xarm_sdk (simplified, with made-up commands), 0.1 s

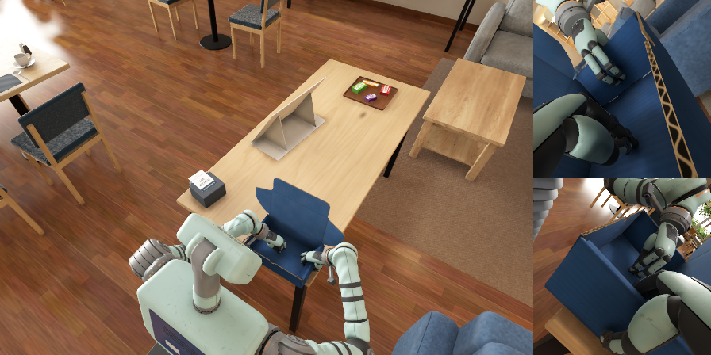R 456 -115 34, 0 3 -100, -1 100 3, 32, tips 13 22 104, 18 65 105, 4 67 105. L 454 26 13, 8 -17 -98, -38 91 -18, 0, tips 12 -41 102, 18 -38 104, 5 -40 104. Base. Camera -91 -295 1195, 54 37 -76, 57 -82 -1
right.set_servo_cartesian([456.5, -115.0, 33.6, 178.1, 0.0, -179.4])
right.set_gripper_position(335)
right.move_thumb(13.0, 21.7, 103.7)
right.move_index(17.7, 65.2, 105.1)
right.move_middle(3.5, 66.9, 105.0)
left.set_servo_cartesian([453.9, 26.0, 13.2, -169.4, 0.4, -157.0])
left.set_gripper_position(0)
left.move_thumb(12.0, -40.6, 101.9)
left.move_index(17.7, -37.7, 103.9)
left.move_middle(5.3, -39.8, 103.6)
base.move(0.0, 0.0, 0.0)

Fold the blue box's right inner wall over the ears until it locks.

right.set_servo_cartesian([457.9, -115.5, 26.8, 178.1, 0.0, -179.3])
right.set_gripper_position(270)
right.move_thumb(13.0, 25.2, 103.7)
right.move_index(17.7, 60.8, 105.1)
right.move_middle(3.5, 63.9, 105.0)
left.set_servo_cartesian([454.6, 26.6, 4.6, -169.8, 0.1, -157.1])
left.set_gripper_position(6)
left.move_thumb(15.7, -61.3, 90.4)
left.move_index(15.7, -23.8, 96.3)
left.move_middle(3.9, -32.2, 100.0)
